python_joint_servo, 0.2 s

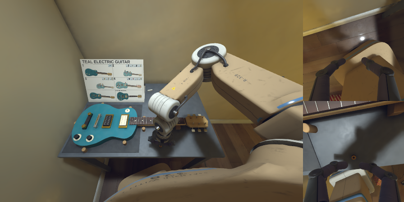R joints 92 10 -115 124 -69 -14 -38, 246 -135 800, 0 0 -100, -50 -86 0, 24, tips 0 -21 130, 0 20 130. L joints 16 27 -120 51 1 -21 -97, 50 331 430, 0 0 -100, 84 -54 0, 40, tips 0 28 146, 0 -28 147. Torso joints 480. Base. Head -20 49. Camera 95 -26 1346, 62 -23 -75, -34 -94 0
right.servo_j([1.599, 0.169, -2.008, 2.166, -1.206, -0.241, -0.663])
right.gripper.move(0.024)
right.move_thumb(0.000, -0.021, 0.130)
right.move_index(0.000, 0.020, 0.130)
left.servo_j([0.277, 0.475, -2.091, 0.891, 0.009, -0.358, -1.688])
left.gripper.move(0.040)
left.move_thumb(0.000, 0.028, 0.146)
left.move_index(0.000, -0.028, 0.147)
torso.move(0.480)
base.move(0.000, 0.000, 0.000)
head.move(-0.351, 0.849)

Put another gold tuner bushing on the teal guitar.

right.servo_j([1.558, 0.166, -2.032, 2.126, -1.190, -0.277, -0.698])
right.move_thumb(0.000, -0.020, 0.130)
right.move_index(0.000, 0.019, 0.130)
left.move_index(0.000, -0.028, 0.146)
